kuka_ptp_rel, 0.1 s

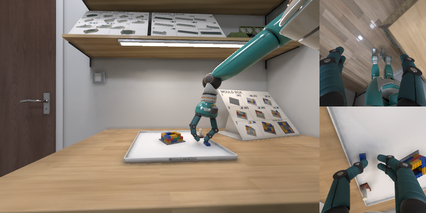R joints 70 131 -73 118 120 -50 -44, 341 -503 34, 13 11 -98, 73 67 17, 21, tips 0 -20 146, 12 19 147, -12 18 147. L joints 138 69 -85 103 -63 95 -26, 470 156 219, 0 0 -100, 0 -100 0, 126, tips 0 75 145, 12 -74 147, -12 -74 147. Torso joints 385. Base. Head -46 0. Camera 158 -64 162, 70 -72 0, -72 -70 0

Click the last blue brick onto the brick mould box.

R: PTP_REL {A1 0.17, A2 0.16, A3 0.48, A4 0.03, A5 0.14, A6 -0.55, A7 0.21}
R: GRIP(22.0)
L: PTP_REL {A1 0.01, A2 0.05, A3 0.01, A4 0.05, A5 0.01, A6 -0.01, A7 0.01}
